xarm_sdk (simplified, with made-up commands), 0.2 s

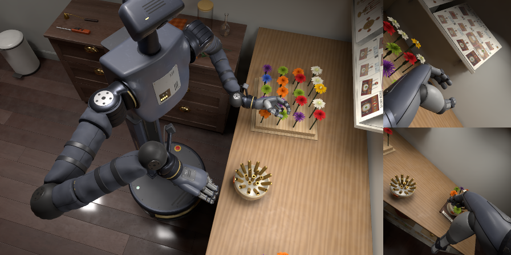R 442 -221 1240, 0 -1 -100, 87 49 0, 96, tips 15 -12 123, 21 106 124, 4 106 125, -13 107 122, -28 104 102. L 469 344 1045, 96 -26 6, -26 -97 -4, 28, tips 15 -25 125, 24 -68 126, 6 -68 125, -10 -40 66, -22 -39 59. Base. Camera 650 -461 2076, -36 40 -84, 75 66 -1
right.set_servo_cartesian([441.7, -221.1, 1240.2, -179.9, 0.3, 119.6])
right.set_gripper_position(850)
right.move_thumb(15.0, -12.1, 123.1)
right.move_index(21.1, 105.7, 124.2)
right.move_middle(4.0, 106.3, 125.3)
right.move_ring(-12.5, 106.7, 121.6)
right.move_little(-28.1, 104.4, 102.2)
left.set_servo_cartesian([469.0, 343.6, 1045.5, -30.2, -85.8, -164.9])
left.set_gripper_position(246)
left.move_thumb(15.2, -25.4, 124.6)
left.move_index(23.8, -68.4, 125.5)
left.move_middle(5.8, -67.9, 125.4)
left.move_ring(-9.6, -40.4, 66.2)
left.move_little(-21.6, -38.9, 59.3)
base.move(0.0, 0.0, 0.0)

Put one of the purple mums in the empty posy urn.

right.set_servo_cartesian([441.9, -220.6, 1240.1, -179.9, 0.3, 119.6])
right.move_thumb(14.9, -12.0, 123.1)
left.set_servo_cartesian([450.6, 362.3, 1043.8, -39.4, -85.5, -151.7])
left.move_thumb(15.3, -25.5, 124.6)
left.move_index(23.8, -67.7, 125.7)
left.move_middle(5.8, -68.0, 125.4)
left.move_ring(-9.6, -40.5, 66.4)
left.move_little(-21.5, -38.8, 59.1)
